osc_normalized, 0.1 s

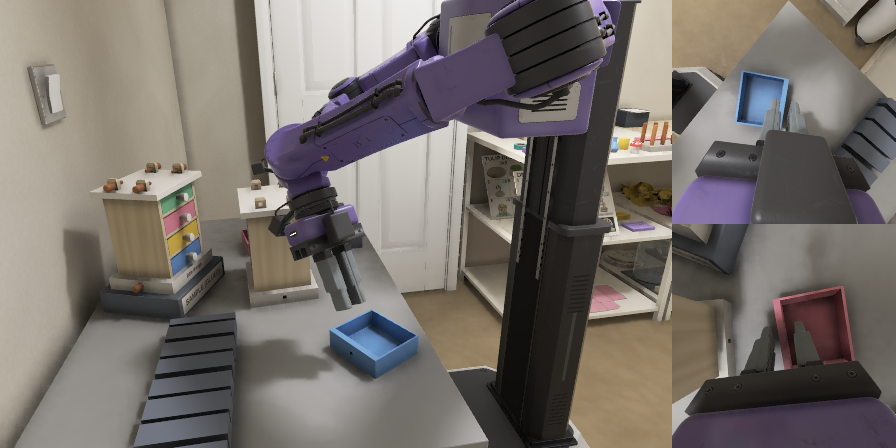R 539 -23 30, 49 10 -87, 19 -98 0, 30. L 432 372 97, -26 43 -87, 85 52 0, 14. Base. Camera 520 936 428, -12 -92 -36, -99 14 -3

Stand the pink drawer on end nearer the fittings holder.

[0.000, 0.000, 0.000, 0.000, 0.000, 0.000, 0.37, 0.000, 0.000, 0.000, 0.000, 0.000, 0.000, 0.70, 0.000, 0.000, 0.000]
